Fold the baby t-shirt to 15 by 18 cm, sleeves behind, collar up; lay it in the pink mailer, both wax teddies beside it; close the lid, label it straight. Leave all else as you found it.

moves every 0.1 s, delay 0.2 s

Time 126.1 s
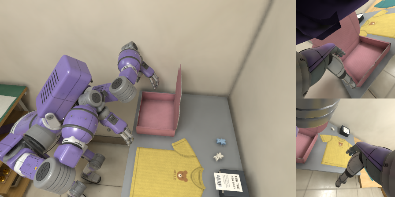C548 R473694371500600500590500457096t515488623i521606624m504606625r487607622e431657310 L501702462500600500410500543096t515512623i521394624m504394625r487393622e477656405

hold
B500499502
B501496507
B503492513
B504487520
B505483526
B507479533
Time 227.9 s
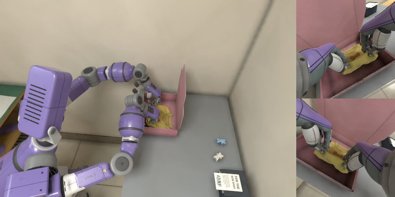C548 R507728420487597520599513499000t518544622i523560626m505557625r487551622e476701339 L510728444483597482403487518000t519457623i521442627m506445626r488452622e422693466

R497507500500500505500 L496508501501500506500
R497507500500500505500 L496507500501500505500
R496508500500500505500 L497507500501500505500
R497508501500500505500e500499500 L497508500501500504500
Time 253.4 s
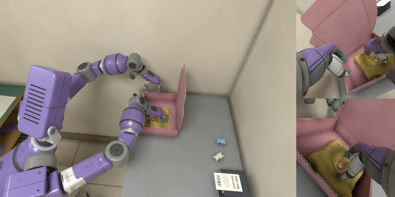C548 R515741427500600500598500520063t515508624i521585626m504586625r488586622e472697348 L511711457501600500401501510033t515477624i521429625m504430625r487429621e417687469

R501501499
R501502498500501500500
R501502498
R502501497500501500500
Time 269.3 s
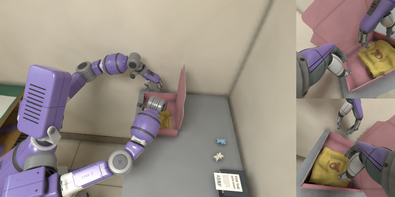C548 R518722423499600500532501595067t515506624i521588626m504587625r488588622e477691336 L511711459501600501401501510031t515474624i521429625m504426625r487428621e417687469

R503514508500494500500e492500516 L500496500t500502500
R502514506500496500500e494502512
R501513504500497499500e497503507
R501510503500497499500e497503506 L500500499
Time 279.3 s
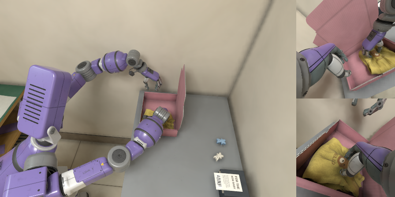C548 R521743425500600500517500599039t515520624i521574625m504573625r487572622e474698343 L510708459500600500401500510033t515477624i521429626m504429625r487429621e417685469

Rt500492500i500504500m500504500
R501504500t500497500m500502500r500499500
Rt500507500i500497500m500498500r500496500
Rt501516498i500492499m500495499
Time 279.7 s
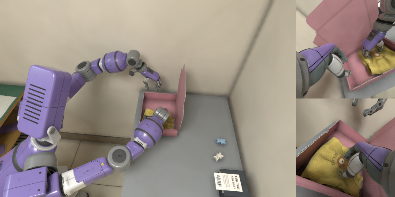C548 R521743425500600500516500599048t515515624i521578625m504578625r487575622e474698343 L510708459500600500401500510033t515477624i521429626m504429625r487429621e417685469

R501501499t501521497i500489499m500494499
R500499500t501515497i500493499
R500495501t500506499m500496500r500497500
R500490500t500499501i500499500m500497500r500495500
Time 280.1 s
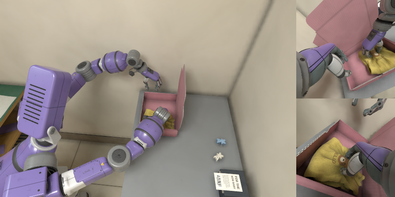C548 R521743425500600500516500599027t516530623i521570624m504573624r487571622e474698343 L510708459500600500401500510033t515477624i521429626m504429625r487429621e417685469

R500486500t499496502i500500501m500498501
R500482500
R500478500m500499501r500498500
R500475500t500499500m500498500r500497500
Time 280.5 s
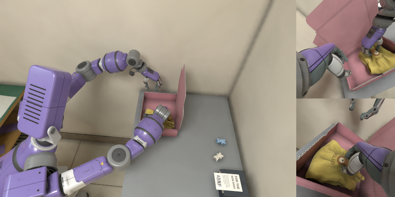C548 R521738425500600500516500599025t515530623i521569625m504570625r487567622e474696343 L510708459500600500401500510033t515477624i521429626m504429625r487429621e417685469

R500476501i500499500
R500478500t500491501i500505500m500505500r500509500
R500482500t500489501i500507500m500508500r500511500
R500486500i500507500r500511500
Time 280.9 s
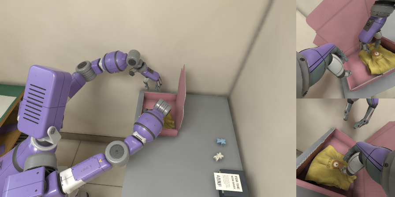C548 R521728425500600500516500599026t515528624i521569625m504568625r487564622e473691345 L510708459500600500401500510033t515477624i521429626m504429625r487429621e417685469

hold
hold
R500500500
hold
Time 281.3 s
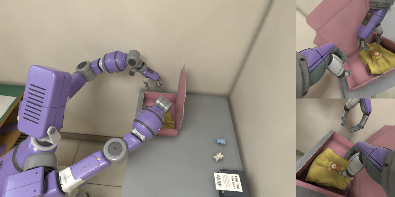C548 R521724425500600500516500599044t515518625i521576625m504576625r487576622e472688347 L510708459500600500401500510033t515477624i521429626m504429625r487429621e417685469

R501500500m500501500r500501500
R502503500500502500500
R503507500500503500500t500499500i500501500m500501500
R506513500500505501500
R507516501500506501500t500498500i500501500m500501500r500501500
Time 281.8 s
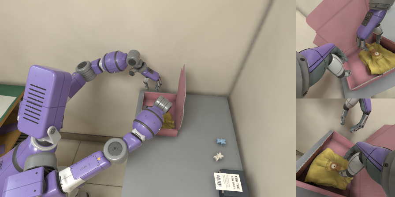C548 R522724425500600500518500598044t515517625i521576625m504577625r487577622e472688347 L510708459500600500401500510033t515477624i521429626m504429625r487429621e417685469

R506517501500506500500i500501500
R505517501500506500500t500499500
R505517500500504500500
R504518500
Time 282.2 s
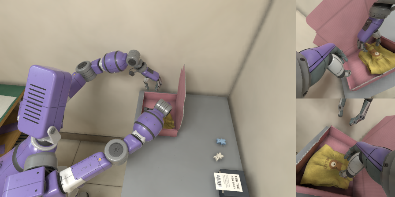C548 R524731425500600500526500597047t515516625i521577625m504578625r487578622e472691347 L510708460500600500401500510033t515477624i521429626m504429625r487429621e417685469

R504516500
R502515500
R501511501
R501507500
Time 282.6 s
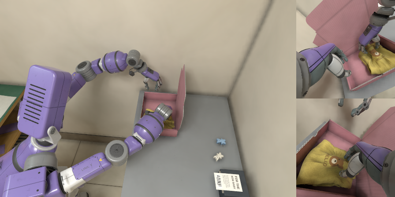C548 R526738425499600500528501596047t515516625i521578625m504578625r487578622e472694348 L510708459500600500401500510033t515477624i521429626m504429625r487429621e417685469

hold
R501501500
hold
hold
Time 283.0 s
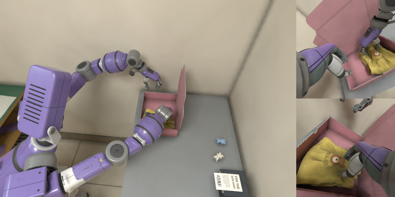C548 R526741425499600500528500596047t515516625i521578625m504578625r487578622e471696348 L510708459500600500401500510033t515477624i521429626m504429625r487429621e417685469

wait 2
R500501500
R500502500
hold
R500502500
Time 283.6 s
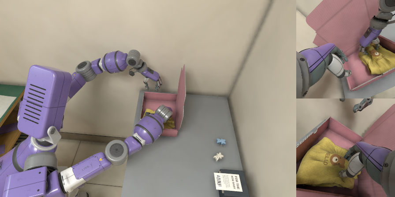C548 R526741426499600500528500596047t515516625i521578625m504578625r487578622e471696349 L510708459500600500401500510033t515477624i521429626m504429625r487429621e417685469

R500502500
R500502500
R500502500
hold
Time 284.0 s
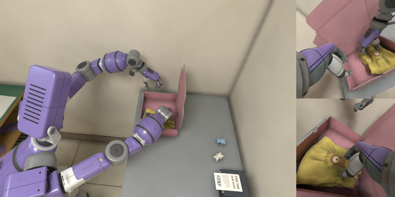C548 R526742425499600500528500596047t515516625i521578625m504578625r487578622e471697349 L510708459500600500401500510033t515477624i521429626m504429625r487429621e417685469

R500501500
R500501500t500498500i500502500m500502500r500503500
R500502500t500497500
hold
hold
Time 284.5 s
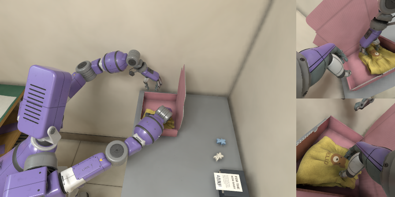C548 R526742425499600500528500596049t515515625i521579625m504579625r487579622e471697349 L510708459500600500401500510033t515477624i521429626m504429625r487429621e417685469

Rt500496499i500503500m500502500r500502500
R500501501t500495499m500503500
Rm500502500
R500501501
Rt501496500i500503500m500502500r500502500
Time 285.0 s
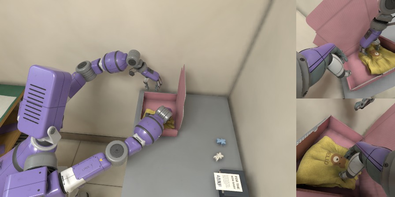C548 R526743426499600500528501596054t515512624i521581625m504581625r487582622e471697349 L510708459500600500401500510033t515477624i521429626m504429625r487429621e417685469

R500502501t501496501
Ri500503500m500502500r500502500
Ri500503500
Rt501496500i500504500m500503500r500503500
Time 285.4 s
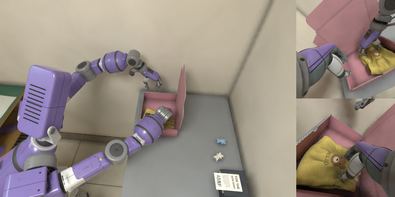C548 R526743426499600500528500596060t515508624i521583625m504583625r487584622e471697350 L510708459500600500401500510033t515477624i521429626m504429625r487429621e417685469

Ri500504500
Rt501495500i500505500m500503500r500503500
R501501501t500494500i500505500m500503500r500503500
hold
R500502501t500496500i500503500
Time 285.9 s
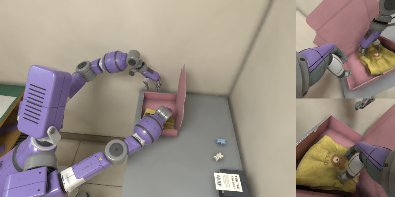C548 R526743426499600500528501596067t515505624i521588625m504587625r487587622e470697350 L510708459500600500401500510033t515477624i521429626m504429625r487429621e417685469

Rt500496500i500504500m500503500r500503500
hold
Rt501494500i500505500m500504500r500504500
R501501501
R501502501
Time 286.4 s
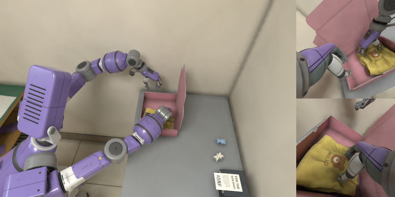C548 R526743426499600500528501596076t515501624i521593625m504590625r487591622e470697351 L510708459500600500401500510033t515477624i521429626m504429625r487429621e417685469

Rt500499500m500499500r500499500
Rt500509501i500495501m500497500r500495500
Rt500519501i500490501m500494500
Rt501526500i500486501m500492500
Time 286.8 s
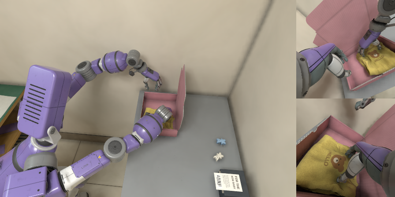C548 R526743427499600500528501596082t515498625i521595626m504593625r487593622e469696353 L510708459500600500401500510033t515477624i521429626m504429625r487429621e417685469

Rt501521499
Rt501511499i500494500m500496500r500496500
Rt500505498i500494498m500493499r500491500
Rt500500499r500488500
